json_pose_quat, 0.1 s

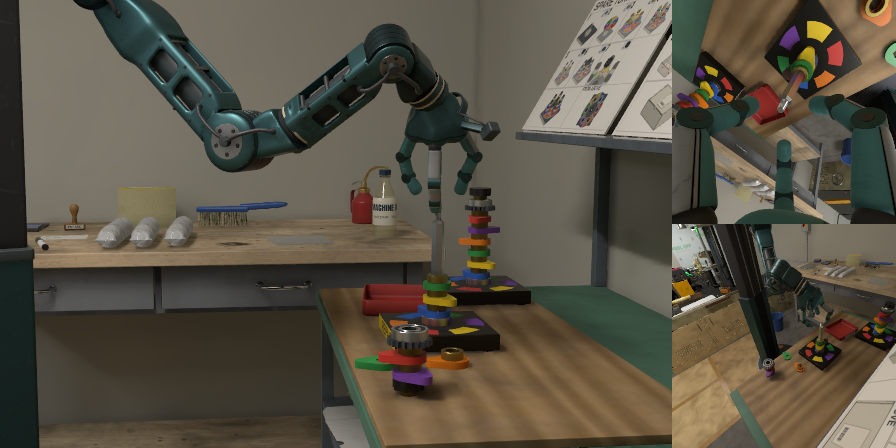R 506 -311 1130, 23 29 -93, -97 18 -19, 60, tips 0 -38 152, 33 19 153, -33 19 153. Base. Camera -276 -1417 1250, 48 87 -13, 88 -48 0
{"arm": {"position": [0.506, -0.311, 1.130], "rotation": [0.188, -0.640, 0.744, 0.035], "gripper": 0.060, "thumb": [0.000, -0.038, 0.152], "index": [0.033, 0.019, 0.153], "middle": [-0.033, 0.019, 0.153]}, "base": [0.000, 0.000, 0.000]}

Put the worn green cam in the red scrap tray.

{"arm": {"position": [0.506, -0.312, 1.129], "index": [0.034, 0.019, 0.153]}}
